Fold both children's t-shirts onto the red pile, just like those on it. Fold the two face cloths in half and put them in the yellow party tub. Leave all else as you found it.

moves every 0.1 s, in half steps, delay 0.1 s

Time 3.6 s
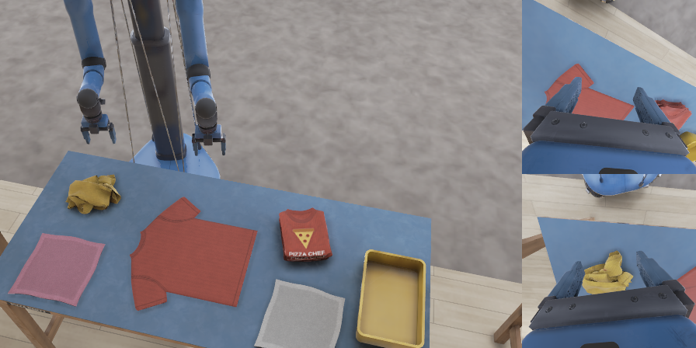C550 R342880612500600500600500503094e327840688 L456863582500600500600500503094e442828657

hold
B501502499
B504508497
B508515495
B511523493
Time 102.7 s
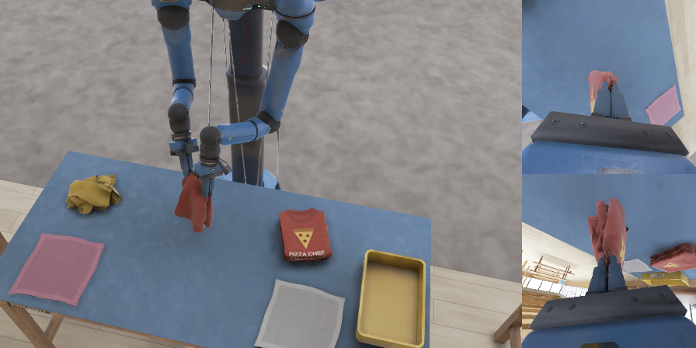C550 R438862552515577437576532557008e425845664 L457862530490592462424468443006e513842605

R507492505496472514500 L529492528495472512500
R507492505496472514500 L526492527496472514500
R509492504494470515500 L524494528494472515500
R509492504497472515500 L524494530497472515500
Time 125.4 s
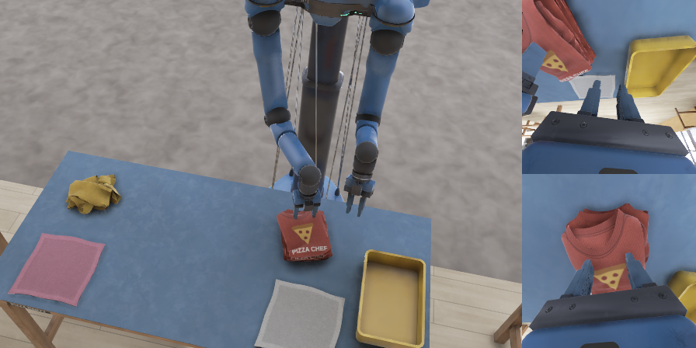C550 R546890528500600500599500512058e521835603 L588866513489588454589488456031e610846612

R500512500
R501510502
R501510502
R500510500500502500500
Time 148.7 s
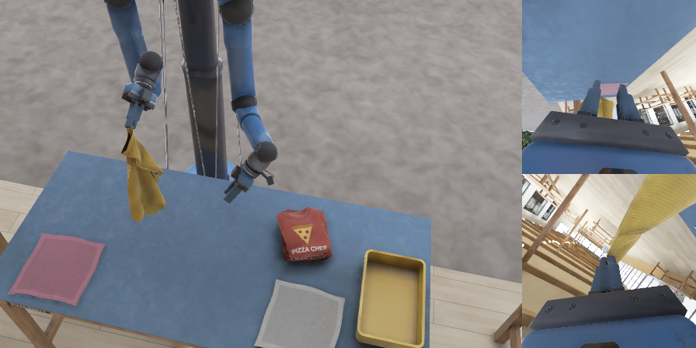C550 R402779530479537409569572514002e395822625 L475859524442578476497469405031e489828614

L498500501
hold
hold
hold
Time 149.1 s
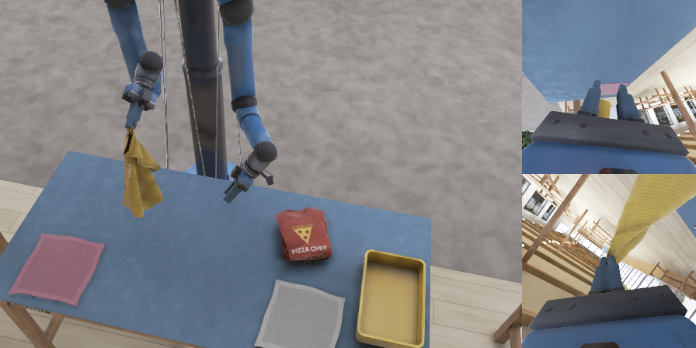C550 R402779530479537410569572514002e395822625 L475859524442578476497469405031e489828614

hold
hold
hold
hold
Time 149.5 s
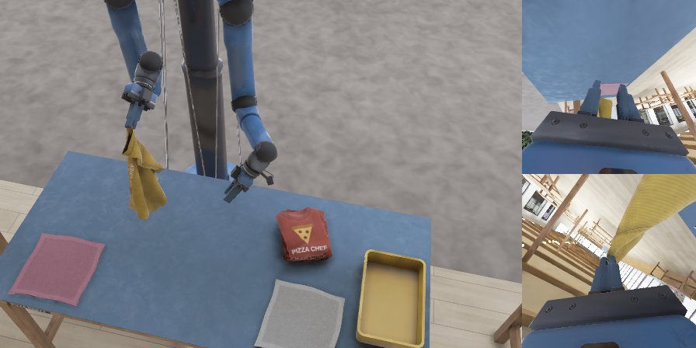C550 R402779530479537410569572514002e395822625 L475859524442578476497469405031e489828614

hold
hold
hold
hold
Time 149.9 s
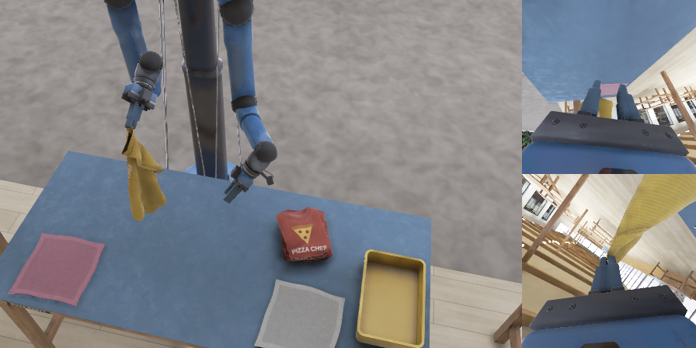C550 R402779530479537410569572514002e395822625 L475859524442578476497469405031e489828614

hold
hold
hold
hold
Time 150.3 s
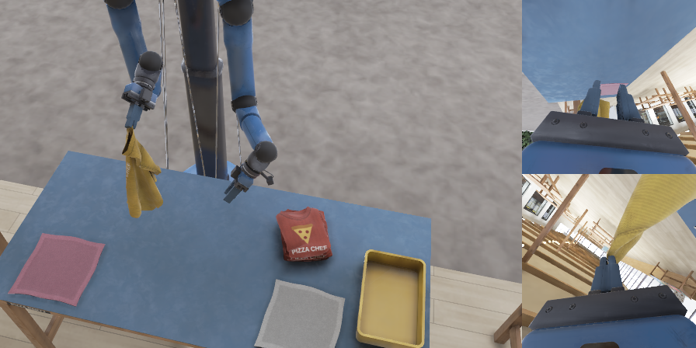C550 R402779530479537410569572514002e395822625 L475859524442578476497469405031e489828614

hold
hold
hold
hold
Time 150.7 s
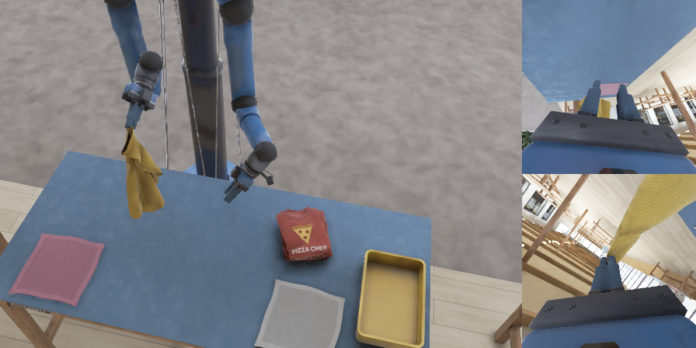C550 R402779530479537410569572514002e395822625 L475859524442578476497469405031e489828614

hold
hold
hold
hold
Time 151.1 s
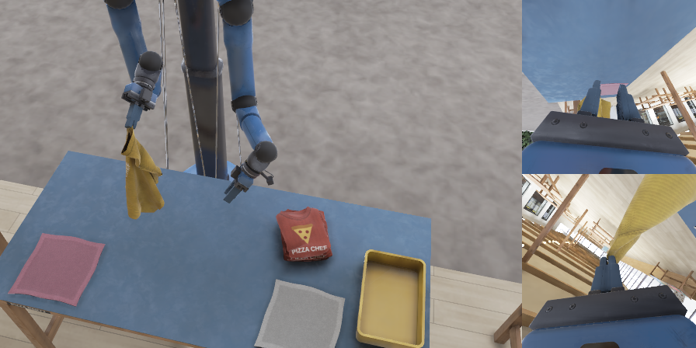C550 R402779530479537410569572514002e395822625 L475859524442578476497469405031e489828614

hold
hold
hold
hold
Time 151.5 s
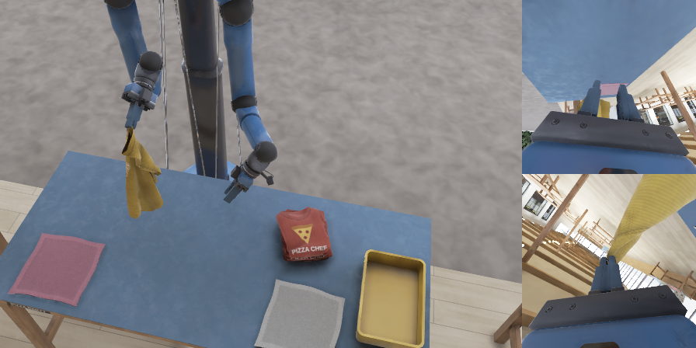C550 R402779530479537410569572514002e395822625 L475859524442578476497469405031e489828614

hold
hold
hold
hold
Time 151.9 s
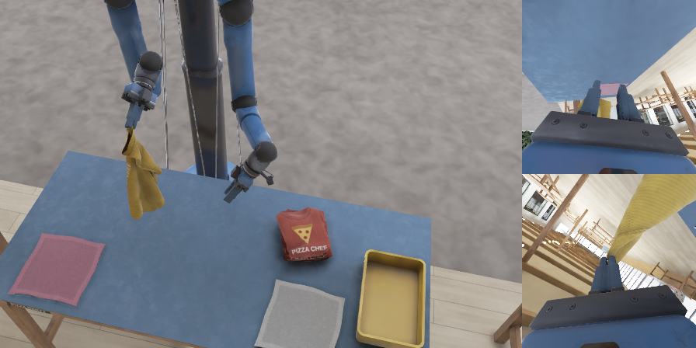C550 R402779530479537410569572514002e395822625 L475859524442578476497469405031e489828614

hold
hold
hold
hold
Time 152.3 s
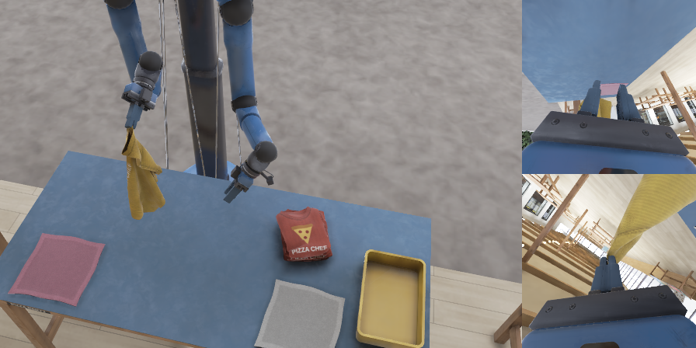C550 R402779530479537410569572514002e395822625 L475859524442578476497469405031e489828614

hold
hold
hold
L492492507502498508535
L484486513502496517500
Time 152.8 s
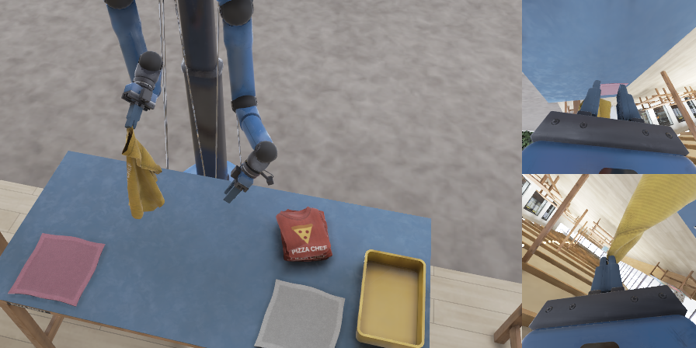C550 R402779530479537410569572514002e395822625 L475859524441577477498469405031e489828614

L479482520505494525500
L474478523506492531500
L472476524505490534500
L472476524507490533500
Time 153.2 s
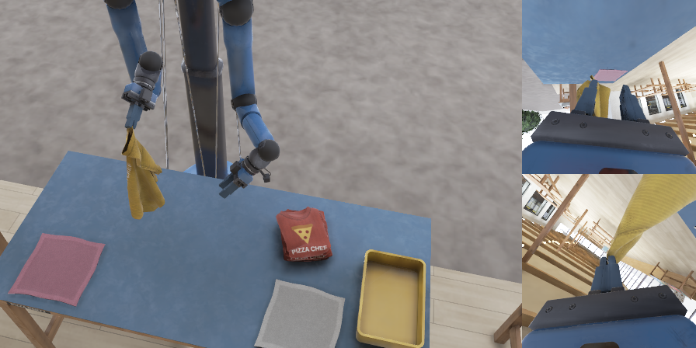C550 R402779530479537410569572514002e395822625 L469855529428565475509473404049e489829618

L472476524507492533500
L471478523505492534500
L471478523505492534500
L472476524507492533500
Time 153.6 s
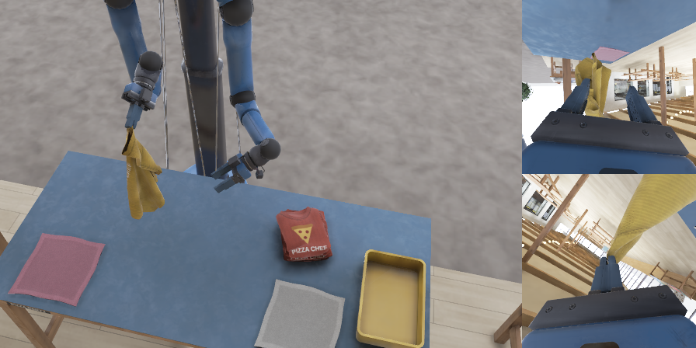C550 R402779530479537410569572514002e395822625 L463849534416546472521481404066e487830624

L472476524507492533500
L472478524506490531500
L474478523506492531500
L475480521505494529500
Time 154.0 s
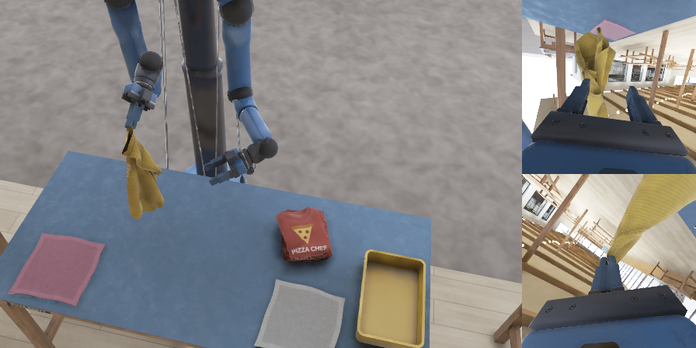C550 R402779530479537410569572514002e395822625 L457844539409526468531493405066e484831632

L481484515503494521500
L488490511501496515500
L494494506502498508500
hold
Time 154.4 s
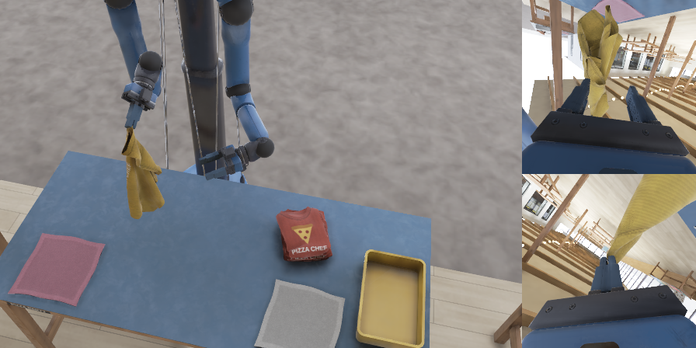C550 R402779530479537410569572514002e395822625 L453842542407512465535500406066e482831638

hold
hold
L487490498500500500490
L473478497
L462470493
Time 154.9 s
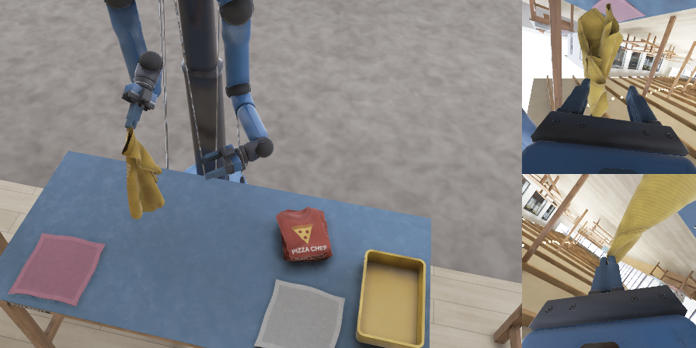C550 R402779530479537410569572514002e395822625 L452840542407512465536500407066e482831639

L456466490
L452468487
L450472488498500501500
L450478488
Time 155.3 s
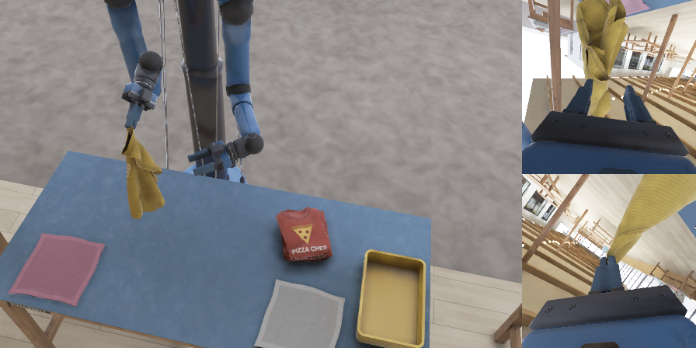C550 R402779530479537410569572514002e395822625 L442834540407512465536500407056e482831639

L451484486
L451490486
L450496484
L449500482
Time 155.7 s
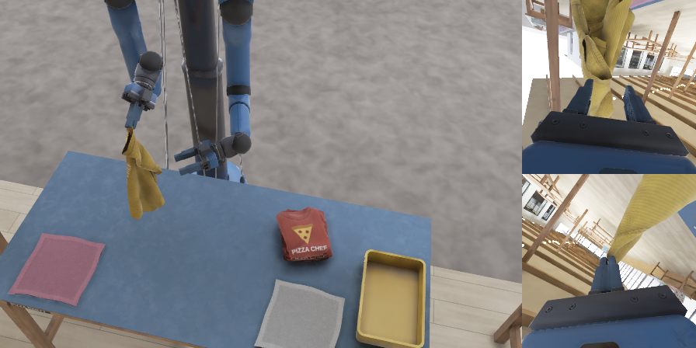C550 R402779530479537410569572514002e395822625 L431830536407512465535500406056e483831637

L449502482
L452504483
L456508483
L466508487
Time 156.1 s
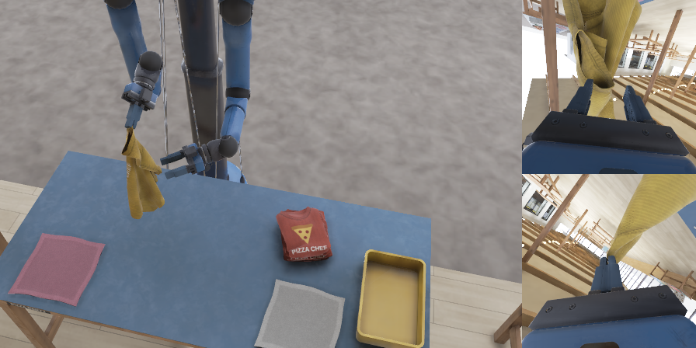C550 R402779530479537410569572514002e395822625 L420831532407512465535500406056e482831632

L477506492
L489504497
hold
hold
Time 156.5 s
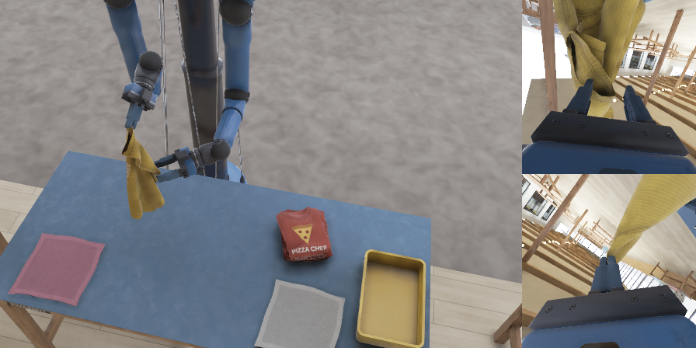C550 R402779530479537410569572514002e395822625 L414832530407512465536500407056e482831630

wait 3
L500498500500500500460
L500498500500500500460
L500500500500500500460
hold
hold
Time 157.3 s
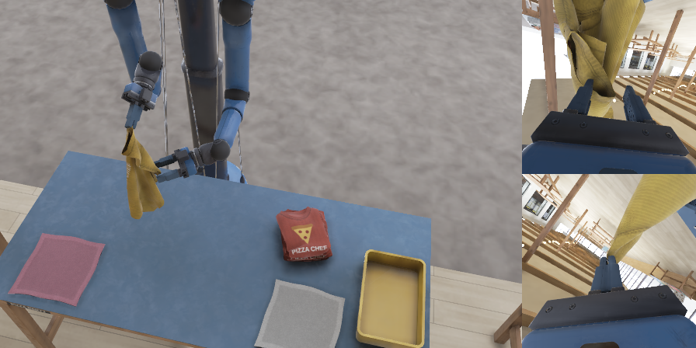C550 R402779530479537410569572514002e395822625 L414832530407512465536500407048e482831629

L500498500500500500460
hold
hold
hold
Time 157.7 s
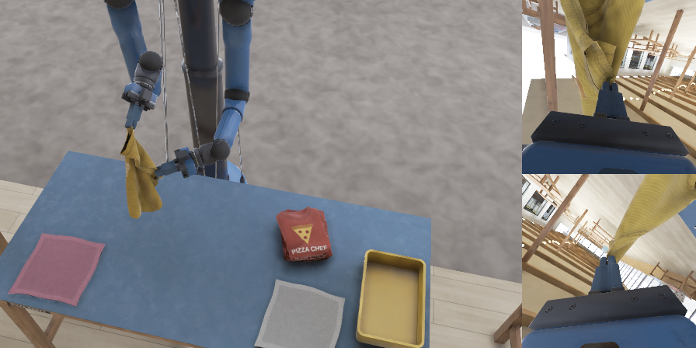C550 R402779530479537410569572514002e395822625 L414832530407512465536500407002e482831629

hold
hold
hold
hold
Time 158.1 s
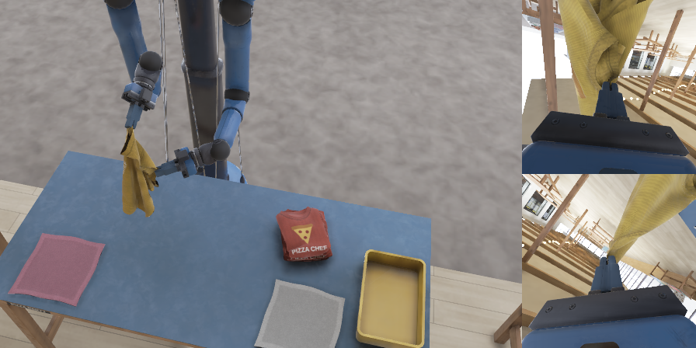C550 R402779530479537410569572514002e395822625 L414832530407512465536500407002e482831629

hold
hold
hold
hold
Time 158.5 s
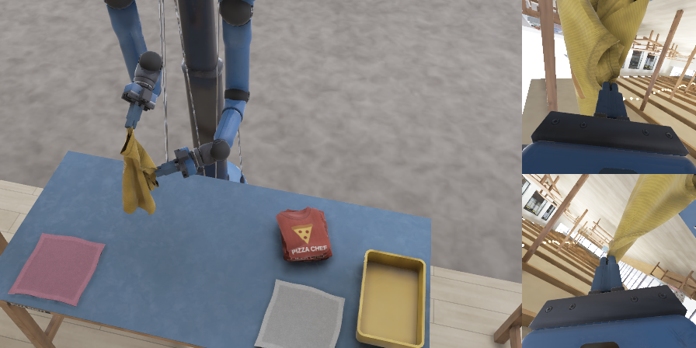C550 R402779530479537410569572514002e395822625 L414832530407512465536500407002e482831629

hold
hold
hold
hold
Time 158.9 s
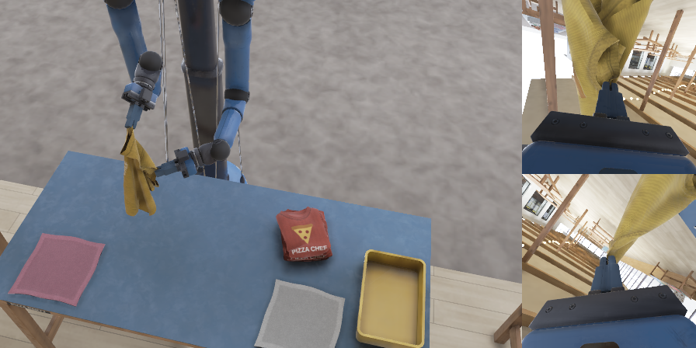C550 R402779530479537410569572514002e395822625 L414832530407512465536500407002e482831629

hold
hold
hold
hold
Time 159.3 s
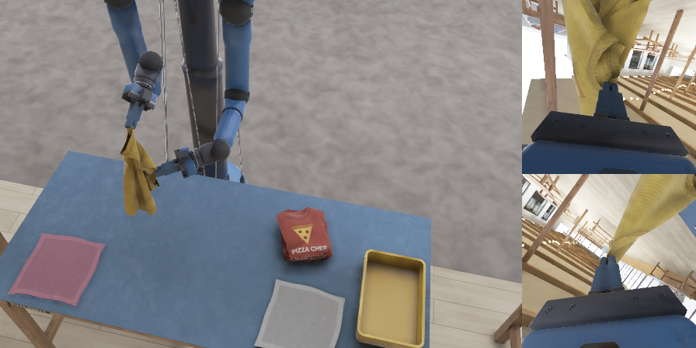C550 R402779530479537410569572514002e395822625 L414832530407512465536500407002e482831629

hold
hold
hold
hold
R479502507499496498500 L507482501501498497500
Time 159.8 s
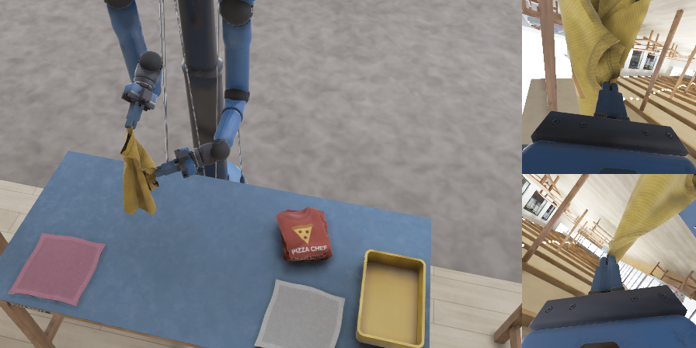C550 R402779530479537410569572514002e395822625 L414832530407512465536500407002e482831629

R458508514500492496500 L516462500
R443516517500490496500 L519444501501498497500
R436522521500488496500 L519432501502496495500
R442526523499488494500 L518426499502496495500
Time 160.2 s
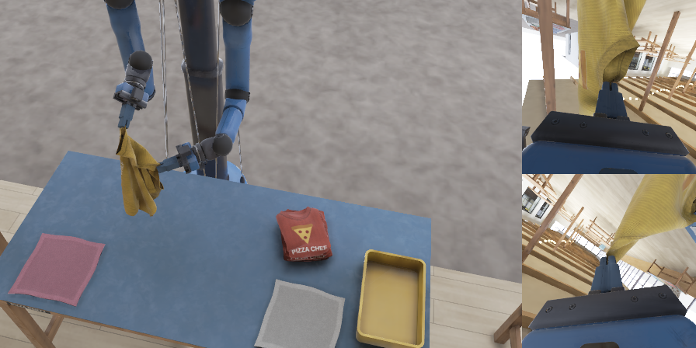C550 R395781533485538409570570517002e389825629 L417825530408514463537500407002e482831629

R455530518497488495500 L516426500503496496500
R474534512500488496500 L513428502503496496500
R490538510500488496500 L506428503503496496500
R499544507500490496500 L504426503501496497500
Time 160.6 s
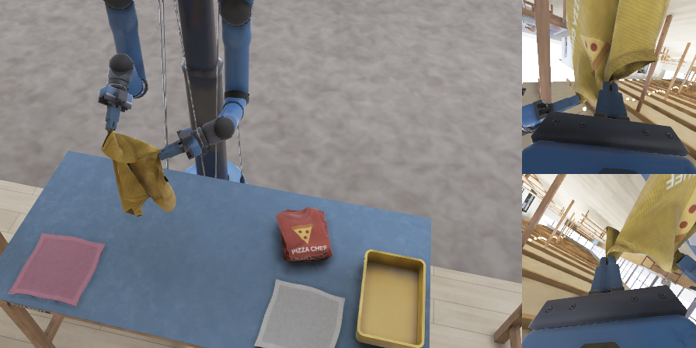C550 R384788536495537407570567524002e380829639 L421809530410518461540500408002e482831626

R503550505500492496500 L499426503500496496500
R506554506500492496500 L497426504502496495500
R507560505500492496500 L497426504503496496500
R511562503500492496500 L496430505501496497500
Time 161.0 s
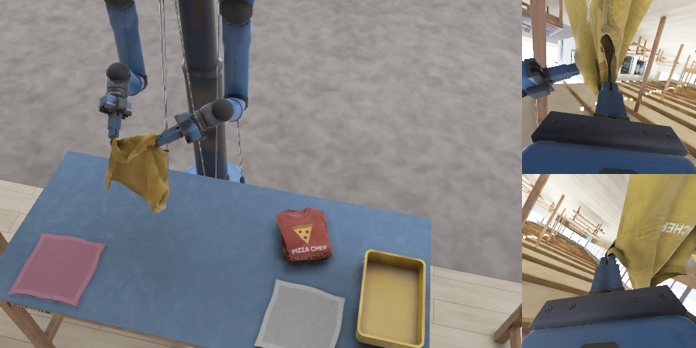C550 R385799538503537407571564528002e378831651 L421792531412522458543500410002e480829617

R515560503500492496500 L496436505501496497500
R513548502501494497500 L496450502
R510534501501496497500 L498464501502498499500
R505520502 L498480501
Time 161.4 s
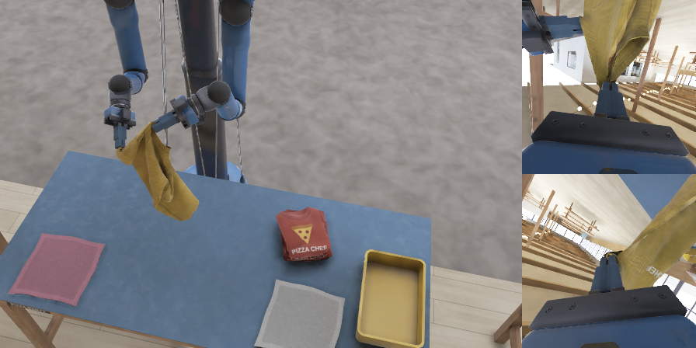C550 R388811538510537408571562532002e378831661 L420779531414525456546500411002e478826607

hold
R500502500501500502500
L503498501
hold
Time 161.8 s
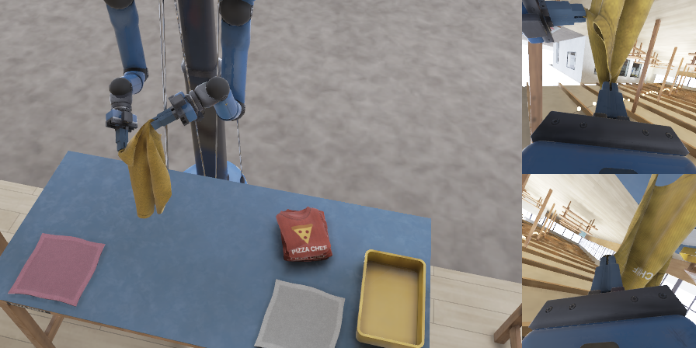C550 R388814538511537408572562533002e377831662 L420777531414525456546500411002e478826605

hold
hold
hold
hold
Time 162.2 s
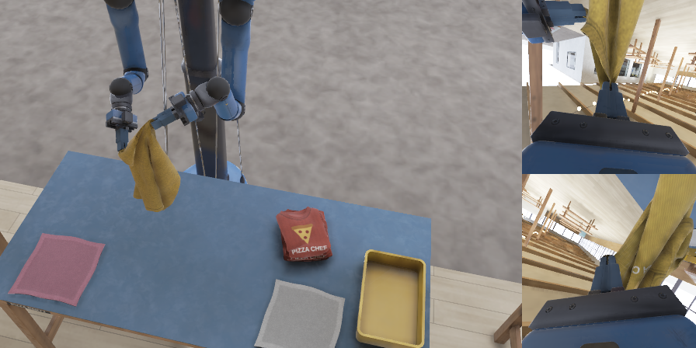C550 R389814538511537408571562533002e377831662 L420777531414525456546500411002e478826605

hold
hold
hold
hold
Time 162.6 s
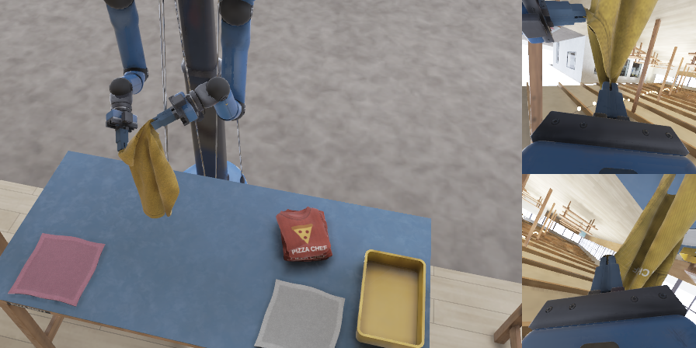C550 R389814538511537408571562533002e377831662 L420777531414525456546500411002e478826605

hold
hold
hold
hold
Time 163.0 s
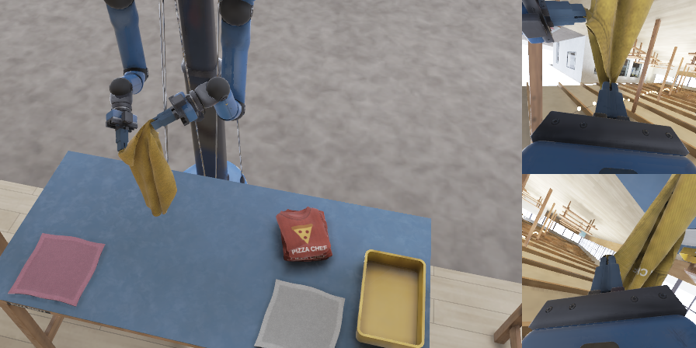C550 R389814538511537408571562533002e377831662 L420777531414525456546500411002e478826605

hold
hold
hold
hold
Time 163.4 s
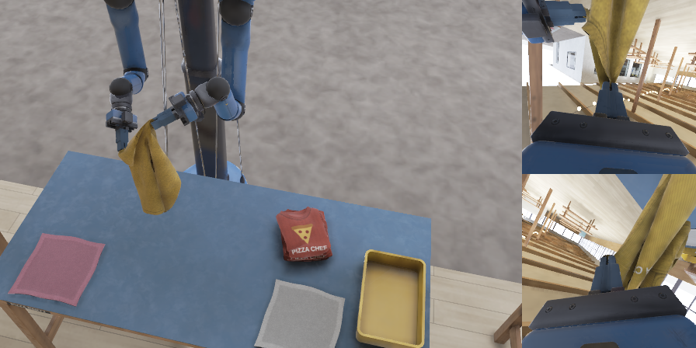C550 R389814538511537408571562533002e377831662 L420777531414525456546500411002e478826605

hold
hold
hold
hold
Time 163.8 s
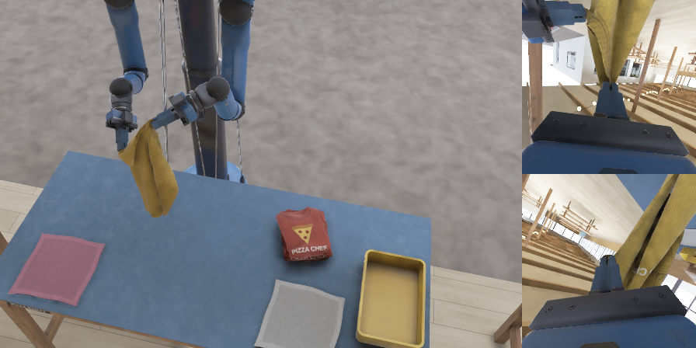C550 R389814538511537408571562533002e377831662 L420777531414525456546500411002e478826605

hold
hold
hold
hold
